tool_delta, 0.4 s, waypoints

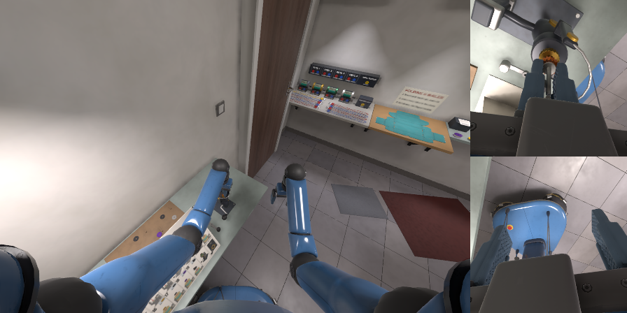R 235 728 392, 0 100 0, 100 0 -2, 94. L -65 784 469, 0 100 0, 96 0 -29, 14. Base. Camera 962, 0 72 69, 100 0 0

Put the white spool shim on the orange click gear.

R500500500 L500500501500500500515 B500500500
